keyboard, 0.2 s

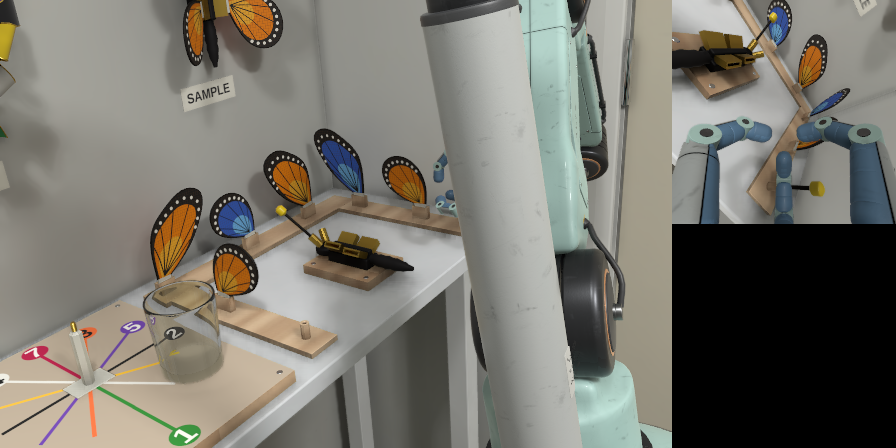R 141 423 1122, -81 36 45, 33 -36 87, 31, tips 0 -23 133, 20 12 133, -20 11 132. Base. Camera 1445, -4 38 92, 100 9 0

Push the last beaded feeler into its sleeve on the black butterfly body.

> d42 f1 w16 i4 e4 j5
